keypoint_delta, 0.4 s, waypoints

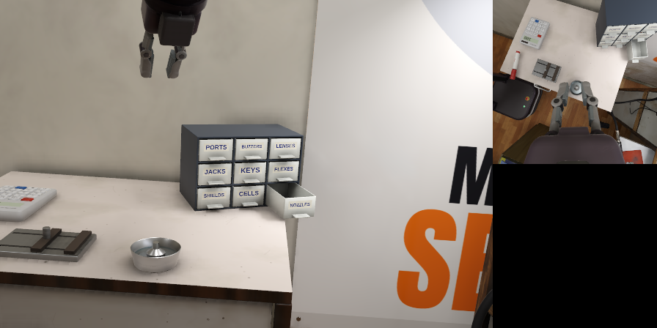R -101 45 625, -22 76 60, 94 0 35, 19. Camera 305, 1 25 97, 100 -6 0

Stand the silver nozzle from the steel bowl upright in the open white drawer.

R500602500501501499501501499
